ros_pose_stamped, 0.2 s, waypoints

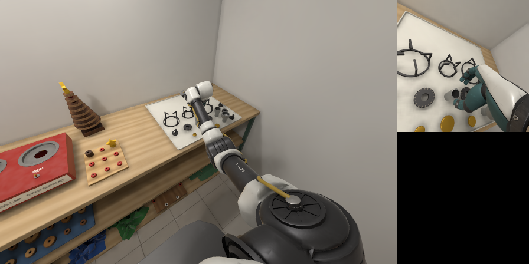R 650 -465 110, 0 0 -100, 88 -48 0, 48, tips 15 15 125, 24 78 125, 6 78 125, -10 40 66, -22 39 60. Base. Head -36 41. Camera 92 -53 611, 57 -43 -70, -58 -81 4
pose: {position: {x: 0.6505, y: -0.4653, z: 0.1100}, orientation: {x: -0.860, y: -0.511, z: 0.000, w: 0.002}}
gripper: {position: 0.0479}
thumb: {thumb_x: 0.0150, thumb_y: 0.0153, thumb_z: 0.1246}
index: {index_x: 0.0235, index_y: 0.0783, index_z: 0.1253}
middle: {middle_x: 0.0064, middle_y: 0.0782, middle_z: 0.1252}
ring: {ring_x: -0.0098, ring_y: 0.0404, ring_z: 0.0661}
little: {little_x: -0.0215, little_y: 0.0388, little_z: 0.0601}
base: {forward: 0.0000, left: 0.0000, turn_left: 0.000}
head: {pan: -0.620, tilt: 0.723}

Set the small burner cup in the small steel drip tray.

pose: {position: {x: 0.6471, y: -0.4672, z: 0.0754}, orientation: {x: -0.860, y: -0.511, z: -0.001, w: 0.002}}
gripper: {position: 0.0480}
thumb: {thumb_x: 0.0151, thumb_y: 0.0154, thumb_z: 0.1246}
index: {index_x: 0.0235, index_y: 0.0779, index_z: 0.1255}
middle: {middle_x: 0.0063, middle_y: 0.0787, middle_z: 0.1252}
ring: {ring_x: -0.0099, ring_y: 0.0407, ring_z: 0.0644}
little: {little_x: -0.0213, little_y: 0.0388, little_z: 0.0602}
base: {forward: 0.0002, left: 0.0004, turn_left: 0.001}
